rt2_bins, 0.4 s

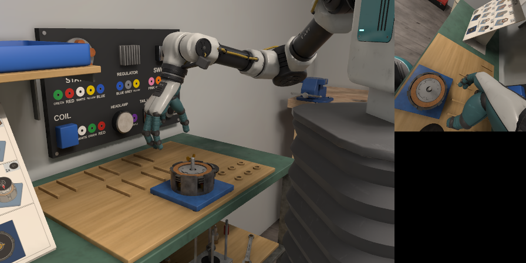R 357 -359 145, -25 -15 -96, 80 52 -29, 78, tips 16 0 125, 23 91 126, 6 94 125, -9 40 66, -21 39 60. Base. Camera 397 515 405, -12 -95 -27, -99 12 1

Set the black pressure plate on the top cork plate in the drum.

0 136 105 138 135 118 187 126 128 138 128 128 122 128 128 120 128 128 128 128 128 128 128 128 128 128
